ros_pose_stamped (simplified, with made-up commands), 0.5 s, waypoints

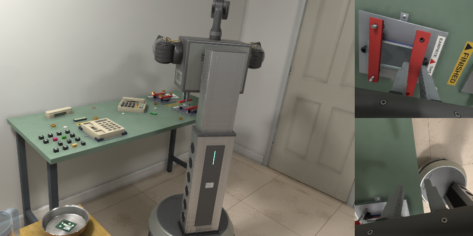R 418 -230 96, 0 0 -100, -82 -58 0, 38. L 481 -17 80, 1 0 -100, 86 51 1, 20. Base. Camera -1465 615 692, 90 -27 -35, -25 -96 10
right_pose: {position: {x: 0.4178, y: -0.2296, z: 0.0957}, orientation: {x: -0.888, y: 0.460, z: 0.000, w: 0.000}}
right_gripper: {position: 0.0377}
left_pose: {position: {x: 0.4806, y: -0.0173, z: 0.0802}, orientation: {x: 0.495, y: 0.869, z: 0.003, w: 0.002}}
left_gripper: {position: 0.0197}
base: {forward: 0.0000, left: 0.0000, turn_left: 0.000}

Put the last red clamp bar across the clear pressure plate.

right_pose: {position: {x: 0.4178, y: -0.2295, z: 0.0957}, orientation: {x: -0.888, y: 0.460, z: 0.000, w: 0.000}}
left_pose: {position: {x: 0.4809, y: -0.0173, z: 0.0685}, orientation: {x: 0.496, y: 0.869, z: 0.003, w: 0.002}}
left_gripper: {position: 0.0098}
base: {forward: 0.0001, left: 0.0000, turn_left: 0.000}
